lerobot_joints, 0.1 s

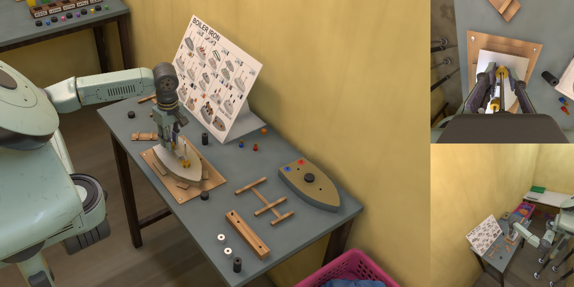R joints -91 107 81 110 72 93 60, 604 252 64, 0 1 -100, 99 17 0, 25. Torso joints 604. Base. Camera 122 -726 1023, 41 62 -67, 83 -55 0
{"j1.pos": -91.0, "j2.pos": 106.9, "j3.pos": 80.9, "j4.pos": 109.6, "j5.pos": 71.7, "j6.pos": 92.6, "j7.pos": 60.1, "grip.pos": 21, "t1.pos": 603.6, "forward.pos": 0.0, "left.pos": 0.0, "turn_left.pos": 0.0}

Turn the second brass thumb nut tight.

{"j1.pos": -90.4, "j2.pos": 103.3, "j3.pos": 78.6, "j4.pos": 109.3, "j5.pos": 73.8, "j6.pos": 96.0, "j7.pos": 90.3, "grip.pos": 18, "t1.pos": 603.7, "forward.pos": -0.1, "left.pos": -0.1, "turn_left.pos": 0.0}
